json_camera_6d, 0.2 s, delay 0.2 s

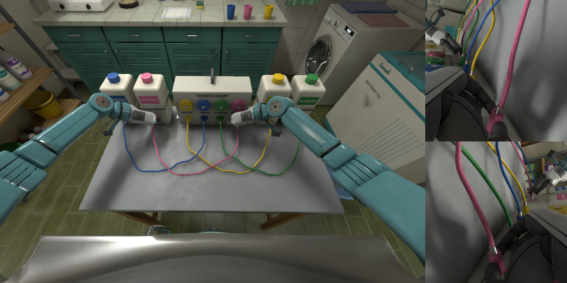R 102 -81 704, -7 2 100, -99 11 -8, 3, tips 18 34 106, 18 58 108, 7 46 62. L -246 -82 705, 8 2 100, -99 -12 8, 3, tips 18 -33 107, 18 -57 108, 6 -45 62. Base. Head 0 56. Camera 579, 0 -56 -83
{"right": {"position": [0.102, -0.081, 0.704], "rotation": [0.110, 0.994, -0.008, -0.991, 0.109, -0.076], "gripper": 0.003, "thumb": [0.018, 0.034, 0.106], "index": [0.018, 0.058, 0.108], "middle": [0.007, 0.046, 0.062]}, "left": {"position": [-0.246, -0.082, 0.705], "rotation": [-0.124, 0.992, -0.006, -0.989, -0.123, 0.084], "gripper": 0.003, "thumb": [0.018, -0.033, 0.107], "index": [0.018, -0.057, 0.108], "middle": [0.006, -0.045, 0.062]}, "base": [0.000, 0.000, 0.000], "head": [0.000, 0.977]}

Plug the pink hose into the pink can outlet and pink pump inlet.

{"right": {"position": [0.103, -0.089, 0.709], "rotation": [0.123, 0.992, -0.007, -0.989, 0.122, -0.084], "gripper": 0.000, "thumb": [0.017, 0.045, 0.100], "index": [0.021, 0.043, 0.098], "middle": [0.007, 0.046, 0.063]}, "left": {"position": [-0.246, -0.090, 0.709], "rotation": [-0.133, 0.991, -0.005, -0.987, -0.132, 0.097], "gripper": 0.000, "thumb": [0.018, -0.047, 0.100], "index": [0.022, -0.042, 0.098], "middle": [0.006, -0.045, 0.062]}, "base": [0.000, 0.000, 0.000], "head": [0.001, 0.976]}
